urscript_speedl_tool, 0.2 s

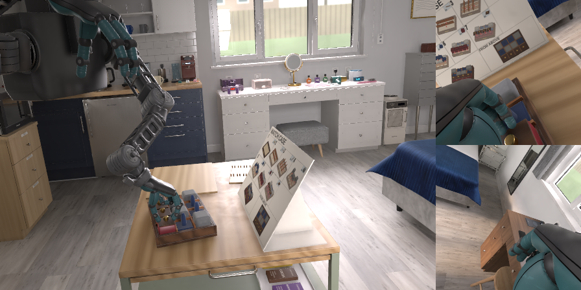R -192 33 625, 0 100 0, 91 0 -41, 96, tips 15 -12 123, 21 106 124, 4 106 125, -13 107 122. L -197 509 1008, -2 100 0, -95 -2 -32, 31, tips 15 -24 124, 24 -70 125, 6 -71 125, -10 -41 65. Base. Camera 590, -2 28 96, 100 7 0

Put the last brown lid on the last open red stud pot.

speedl(in_tool([0.000, 0.000, 0.000, 0.00, 0.00, 0.00]), a=5) # right
rq_move(0) # right
set_thumb([0.000, 0.000, 0.000]) # right
set_index([0.000, 0.000, 0.000]) # right
set_middle([0.000, 0.000, 0.000]) # right
set_ring([0.000, 0.000, 0.000]) # right
speedl(in_tool([-0.005, 0.005, -0.070, 0.00, 0.00, 0.00]), a=5) # left
rq_move(255) # left
set_thumb([0.011, -0.110, -0.039]) # left
set_index([-0.005, 0.066, -0.015]) # left
set_middle([-0.003, 0.065, -0.020]) # left
set_ring([0.000, 0.001, -0.017]) # left
set_base([0.000, 0.000, 0.00])
